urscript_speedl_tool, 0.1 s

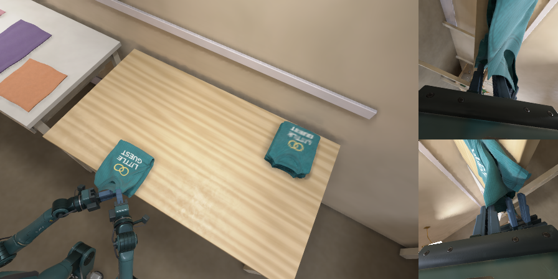R -338 961 251, -37 27 89, -17 92 -35, 2. L -375 1027 267, 92 18 35, 11 -97 22, 18. Base. Camera 1844, 3 89 46, 100 -3 0

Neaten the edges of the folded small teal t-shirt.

speedl(in_tool([0.000, 0.000, 0.000, 0.00, 0.00, 0.00]), a=5) # right
rq_move(255) # right
speedl(in_tool([-0.012, -0.014, 0.001, 0.00, 0.00, 0.00]), a=5) # left
rq_move(176) # left
set_base([0.000, 0.000, 0.00])
